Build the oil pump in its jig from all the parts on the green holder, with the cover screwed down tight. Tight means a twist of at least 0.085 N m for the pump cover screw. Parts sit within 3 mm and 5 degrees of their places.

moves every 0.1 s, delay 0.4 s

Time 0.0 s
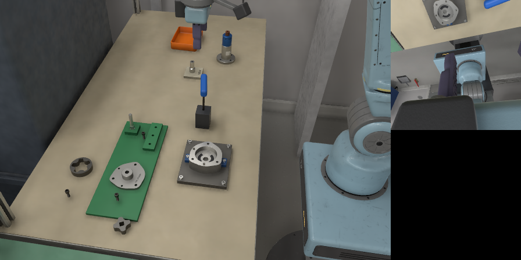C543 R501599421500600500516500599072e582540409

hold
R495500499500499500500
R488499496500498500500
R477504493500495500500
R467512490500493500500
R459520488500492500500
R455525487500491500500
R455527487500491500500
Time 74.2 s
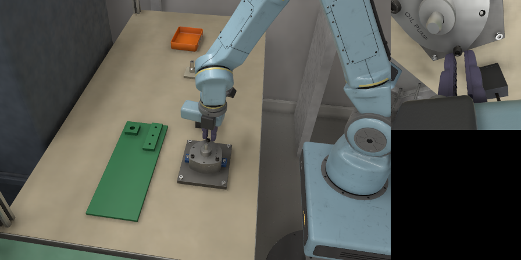C543 R509667421500600500406500533011e559551427

R509500519
R502500517
R494500505
R489500490
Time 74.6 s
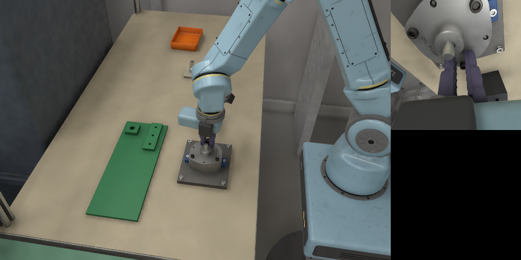C543 R509667415500600500405500533012e558550425

R491500481
R496500481
R505500494
R511500511
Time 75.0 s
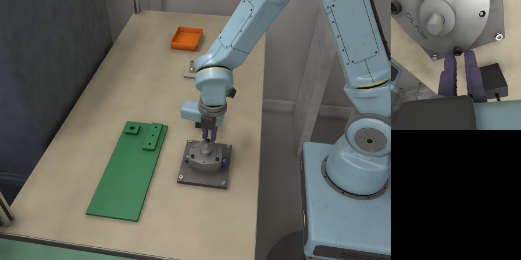C543 R509667421500600500406500533011e559551427

R509500520
R502500517
R494500505e496504507
R489500490
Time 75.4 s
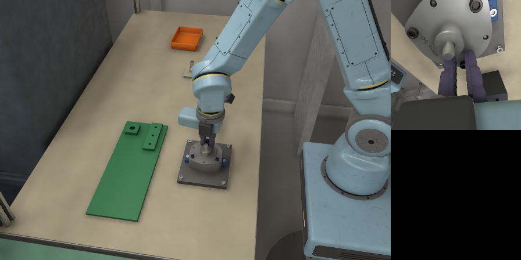C543 R509667415500600500405500533012e558550425

R491500482
R496500481
R505500494
R511500510
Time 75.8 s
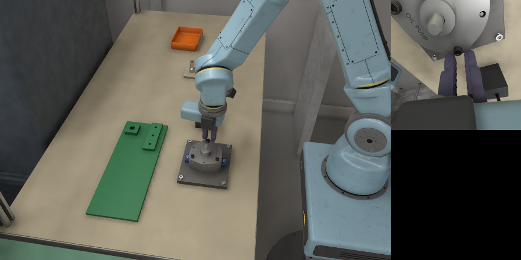C543 R509667421500600500406500533011e559551428

R509500519
R502500517
R494500506
R489500491
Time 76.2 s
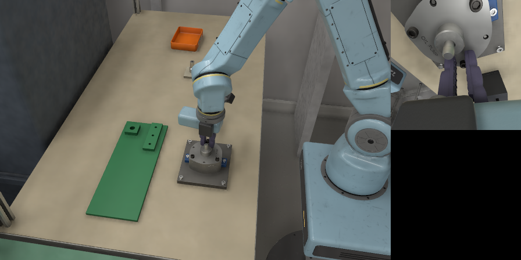C543 R509667415500600500406500533013e558550425

R491500481
R496500481
R505500494
R511500510
